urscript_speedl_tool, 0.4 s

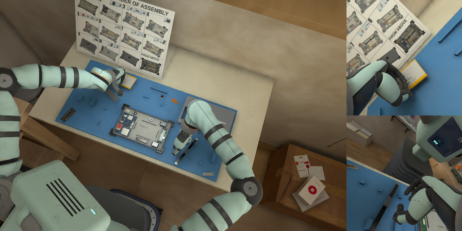R 67 954 240, 9 100 -1, -71 5 -70, 15, tips 14 20 90, 14 59 92, 5 36 62. L -193 971 533, 0 100 0, -35 0 -94, 0, tips 15 -33 90, 16 -44 91, 6 -37 57. Base. Camera 996, 3 93 36, 100 -3 0

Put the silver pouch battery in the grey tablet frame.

speedl(in_tool([0.000, 0.000, 0.000, 0.00, 0.00, 0.00]), a=5) # right
rq_move(207) # right
set_thumb([0.000, 0.000, 0.000]) # right
set_index([0.000, 0.000, 0.000]) # right
set_middle([0.000, 0.000, 0.000]) # right
speedl(in_tool([0.000, -0.001, -0.006, 0.00, 0.00, 0.00]), a=5) # left
rq_move(255) # left
set_thumb([0.002, -0.003, -0.001]) # left
set_index([0.000, 0.003, -0.001]) # left
set_middle([0.000, 0.000, -0.008]) # left
set_base([0.000, 0.000, 0.000])
